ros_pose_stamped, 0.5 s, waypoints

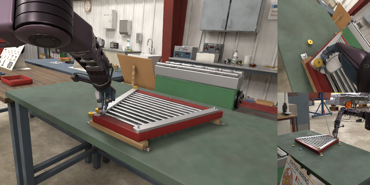R 516 -13 72, 0 0 -100, 50 86 0, 30, tips 10 17 104, 20 60 105, 5 60 105, -8 34 55, -18 33 50. Base. Camera 356 -693 335, 40 88 -27, 92 -39 7
pose: {position: {x: 0.5156, y: -0.0133, z: 0.0719}, orientation: {x: -0.260, y: -0.966, z: 0.002, w: 0.001}}
gripper: {position: 0.0303}
thumb: {thumb_x: 0.0095, thumb_y: 0.0171, thumb_z: 0.1044}
index: {index_x: 0.0198, index_y: 0.0601, index_z: 0.1051}
middle: {middle_x: 0.0050, middle_y: 0.0598, middle_z: 0.1051}
ring: {ring_x: -0.0085, ring_y: 0.0337, ring_z: 0.0551}
little: {little_x: -0.0180, little_y: 0.0330, little_z: 0.0497}
base: {forward: 0.0000, left: 0.0000, turn_left: 0.000}

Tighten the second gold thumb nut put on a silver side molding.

pose: {position: {x: 0.5006, y: -0.0183, z: 0.0734}, orientation: {x: -0.261, y: -0.965, z: 0.001, w: 0.000}}
gripper: {position: 0.0276}
thumb: {thumb_x: 0.0137, thumb_y: 0.0187, thumb_z: 0.1046}
index: {index_x: 0.0199, index_y: 0.0595, index_z: 0.1051}
middle: {middle_x: 0.0051, middle_y: 0.0598, middle_z: 0.1048}
ring: {ring_x: -0.0085, ring_y: 0.0339, ring_z: 0.0551}
little: {little_x: -0.0177, little_y: 0.0326, little_z: 0.0493}
base: {forward: -0.0001, left: 0.0000, turn_left: 0.000}
